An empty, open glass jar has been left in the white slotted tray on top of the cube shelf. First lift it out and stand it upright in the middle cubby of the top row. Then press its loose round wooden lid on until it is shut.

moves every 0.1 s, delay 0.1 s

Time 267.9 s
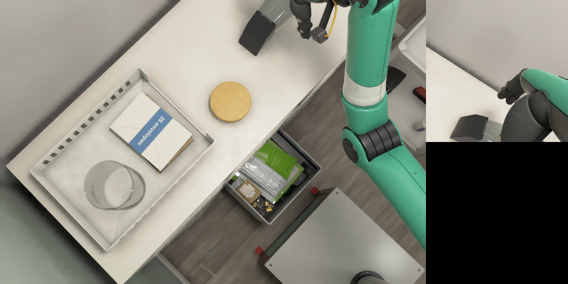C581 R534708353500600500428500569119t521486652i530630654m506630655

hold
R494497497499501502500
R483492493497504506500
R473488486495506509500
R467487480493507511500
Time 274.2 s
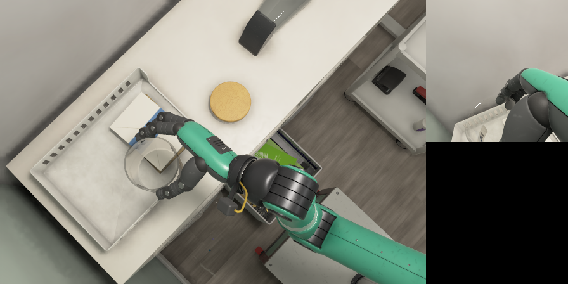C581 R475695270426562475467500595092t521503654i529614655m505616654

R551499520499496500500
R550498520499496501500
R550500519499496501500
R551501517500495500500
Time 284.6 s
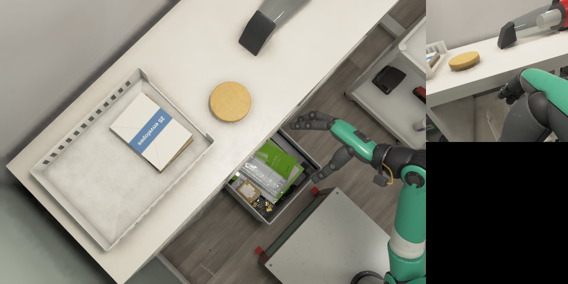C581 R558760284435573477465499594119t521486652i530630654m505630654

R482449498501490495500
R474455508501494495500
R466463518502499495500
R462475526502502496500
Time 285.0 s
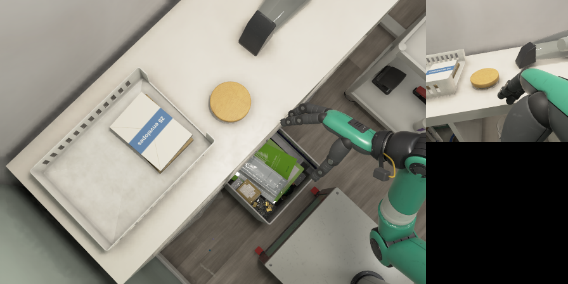C581 R549740285444578472456500590119t521486652i530630654m505630654

R461487532502505497500
R460494535503506498500
R460497536503506498500
R462499535503507497500
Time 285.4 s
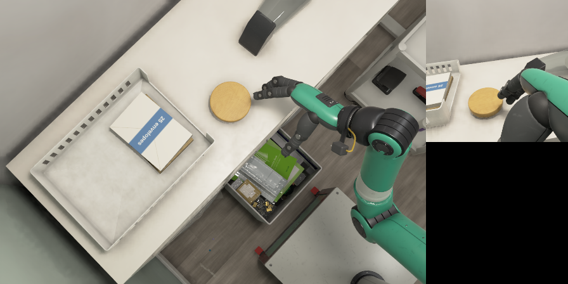C581 R531735300446582478462500592119t521486652i530630653m505630654

R465499533503507498500
R471499527503505499500
R479499520503504499500
R489500510
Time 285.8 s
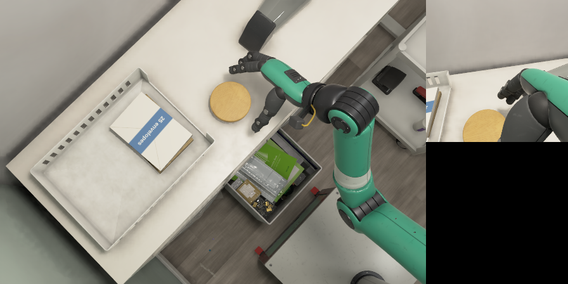C581 R517734313448584484469499595119t521486652i530630654m505630654

R497501503
hold
hold
hold
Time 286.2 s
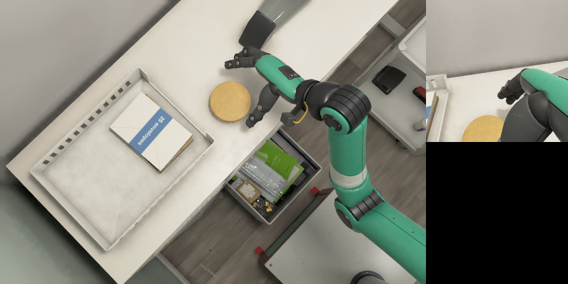C581 R515734315448584486470497595119t521486652i530630654m505630654

hold
hold
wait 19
R496509499
R492518497
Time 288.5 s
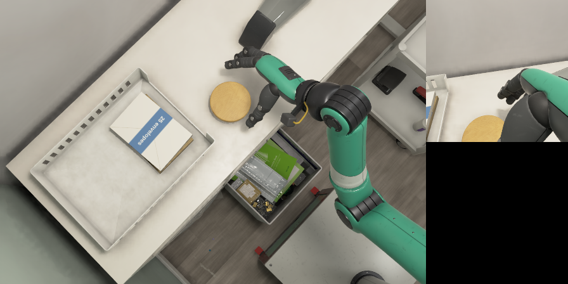C581 R515735315448584487471497596119t521486652i530630653m505631654

R490522496
R491522496
R493518497
R495512498
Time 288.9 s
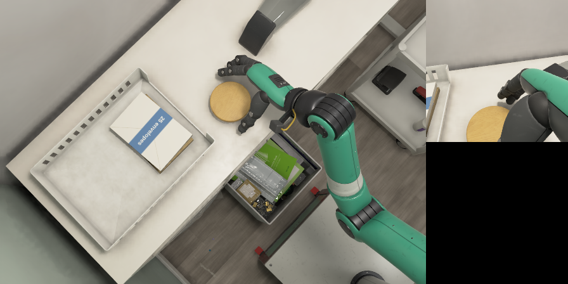C581 R511744313448584486470497595119t521486652i530630654m505630654

R497506499
hold
hold
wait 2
Rm500499501
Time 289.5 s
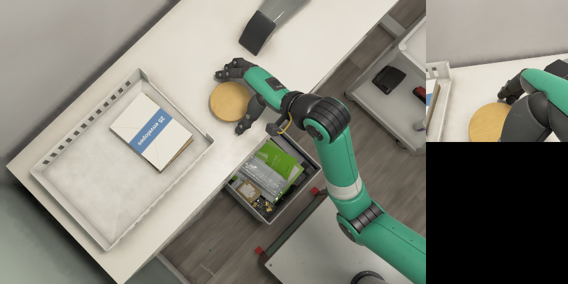C581 R510746313448584487471497596119t521486652i530630654m506631655

hold
hold
hold
hold
Rm501499500
hold
Rm500499500
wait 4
Rm499499500
hold
hold
hold
Rm499499500
Rt500509502i500493501m499496500
Rt500511502i500492501m499495500
R500500500i500493500m500494500
Rt500505500i500495500m500494500
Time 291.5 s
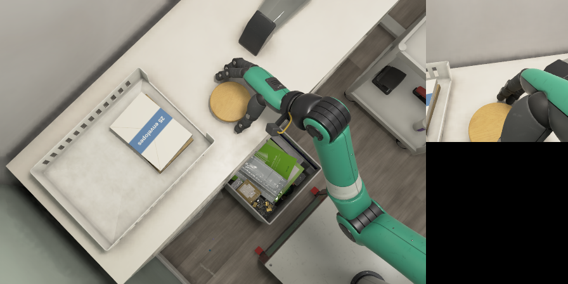C581 R510747313448584487470497595113t522493653i530623655m506629654

Rt500503499i500495500m500494500
Rt500503499i500494500m500494500
Rt500505500i500494500m500494500
Rt500502500i500499500m500494500
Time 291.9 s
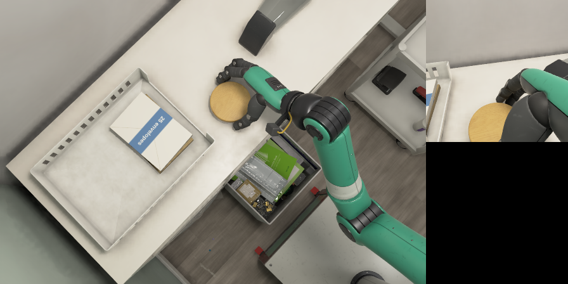C581 R510746313448584487471497596100t522499653i530617654m506622654

Rm499494501
Rm499494501
Rm499494500
hold
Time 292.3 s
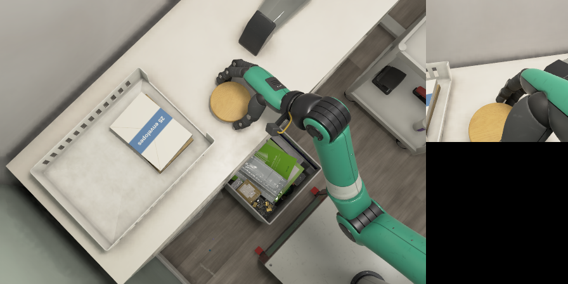C581 R510746313448584487471497595097t522500653i530617654m506617654

Rm500495500
Rt500511501i500493501m500498500
Rt501526500i500484501m500493500
Rt501539498i500476500m500488500
Rt502541497i499474500m500486500
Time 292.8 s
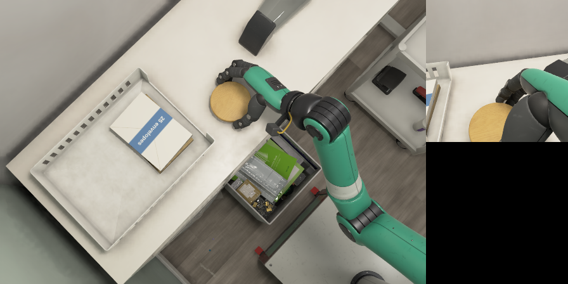C581 R510746313448584487471497596093t522502653i530615655m506615654

Ri499473499m500485499
hold
hold
Rt503541496
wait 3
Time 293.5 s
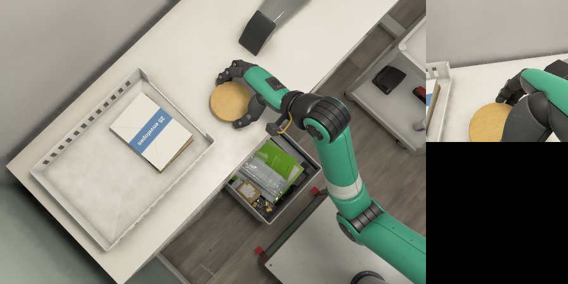C581 R510746313448584487470497595091t521503653i530614654m506614654

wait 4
R502498499
R508489496499500500500
R517481492499499501500
R531485486499498501500
R542494480498498501500
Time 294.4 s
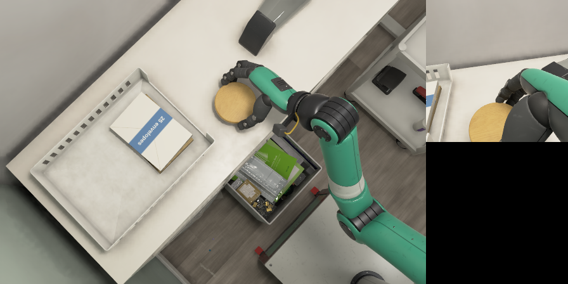C581 R514742311447584486470497595091t522503653i530614654m506614654

R548498477498498502500
R549499476498497502500
R549499476498497502500
R548501477498497501500
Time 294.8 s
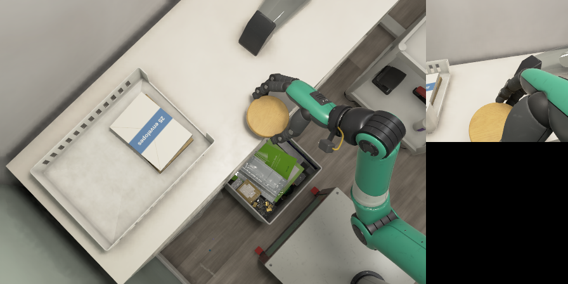C581 R534740301445582483467498594091t522503653i530614654m506614654

R547506477498497501500
R545515479498497501500
R536529483498499500500
R525542488500501498500
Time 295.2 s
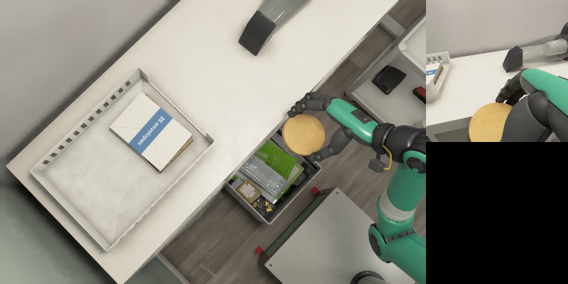C581 R555743291444580480464498593091t522503653i530614654m506614654

R512549495501503497500
R501552500501504497500
R494553504502503496500
R491552507502504496500
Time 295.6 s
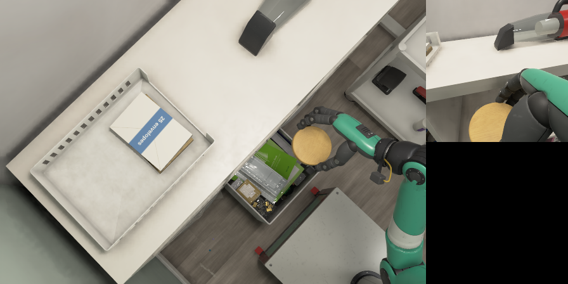C581 R562764288445582482468499595091t522503653i530614654m506614654

R485550512502505497500
R479545516502505498500
R475538521502506499500
R473530523501506500500
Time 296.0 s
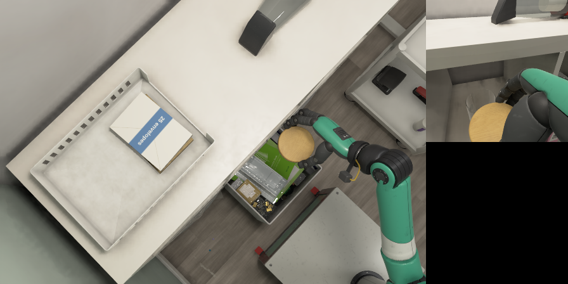C581 R555786294448585487473498596091t522503653i530614654m506614654

R475520521501505500500
R481511517501504500500
R490504509
R496500503
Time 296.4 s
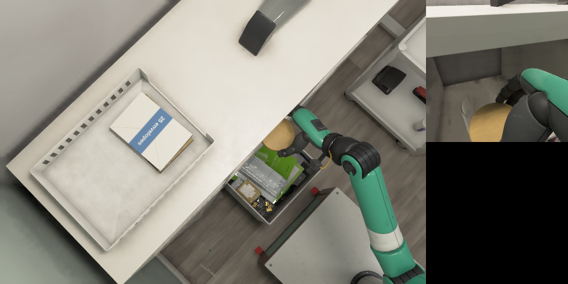C581 R545796302448585491480498598091t522503653i530614654m506614654

hold
hold
R490500508
R478500515
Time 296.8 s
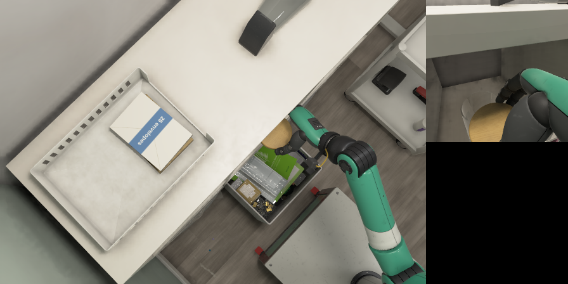C581 R544797303448585492480498598091t522503653i530614654m506614654

R471500519
R471499520
R475499517
R482500512
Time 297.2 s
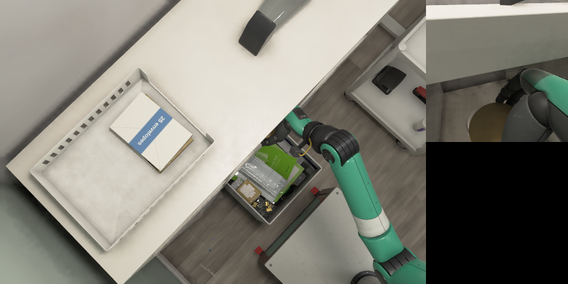C581 R532797311448585491480498598091t522503653i530614654m506614654

R490502507
R496504503
R499506500
R500507500
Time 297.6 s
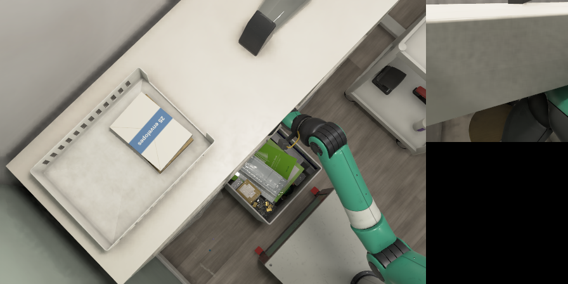C581 R527798315448585491480498598091t522503653i530614654m506614654

R500506500
R500506500
R500504500
hold
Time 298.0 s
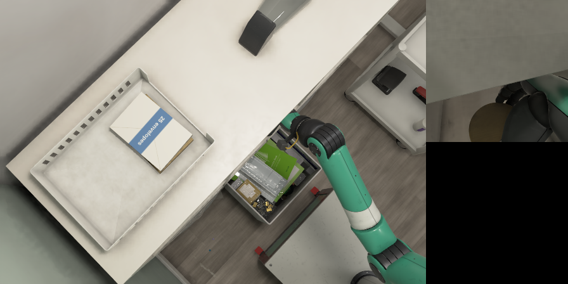C581 R527801315448585492480498598091t522503653i530614654m506614654

hold
R500503499
R500504499
R500506499
R500508499
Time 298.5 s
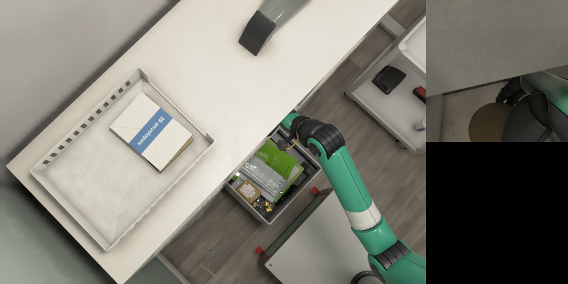C581 R527801315448585492480497598091t522503653i530614654m506614654

R500509499
R500509499
hold
hold
